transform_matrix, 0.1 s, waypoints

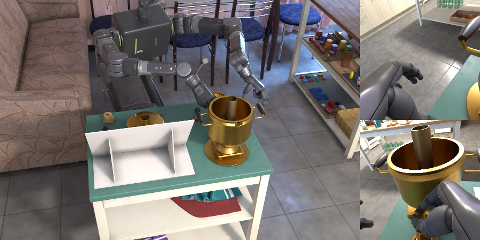R 738 92 885, 23 67 -70, 94 -33 -1, 0, tips 15 37 124, 16 54 126, 6 46 63, -10 43 56, -22 42 51. L 779 250 858, 27 -28 -92, -70 -71 1, 72, tips 15 -3 124, 24 -90 125, 6 -90 126, -10 -40 66, -21 -39 59. Base. Camera 1944 -731 1975, -69 36 -63, 46 89 0
right matrix: 0.242 0.943 0.229 0.738 0.660 -0.333 0.674 0.092 0.711 -0.012 -0.703 0.885; gripper: 0.000; thumb: 0.015 0.037 0.124; index: 0.016 0.054 0.126; middle: 0.006 0.046 0.063; ring: -0.010 0.043 0.056; little: -0.022 0.042 0.051
left matrix: 0.656 -0.704 0.272 0.779 -0.647 -0.711 -0.276 0.250 0.388 0.005 -0.922 0.858; gripper: 0.072; thumb: 0.015 -0.003 0.124; index: 0.024 -0.090 0.125; middle: 0.006 -0.090 0.126; ring: -0.010 -0.040 0.066; little: -0.021 -0.039 0.059
base: 0.000 0.000 0.000

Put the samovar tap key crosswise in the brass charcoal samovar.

right matrix: 0.232 0.947 0.221 0.738 0.665 -0.320 0.675 0.092 0.710 -0.009 -0.704 0.884; thumb: 0.018 0.048 0.121; index: 0.019 0.043 0.122; middle: 0.006 0.045 0.064; ring: -0.011 0.042 0.056; little: -0.021 0.041 0.051
left matrix: 0.656 -0.704 0.272 0.779 -0.648 -0.711 -0.274 0.249 0.386 0.004 -0.922 0.858; gripper: 0.074; thumb: 0.015 -0.002 0.125; middle: 0.006 -0.091 0.126; little: -0.021 -0.040 0.059
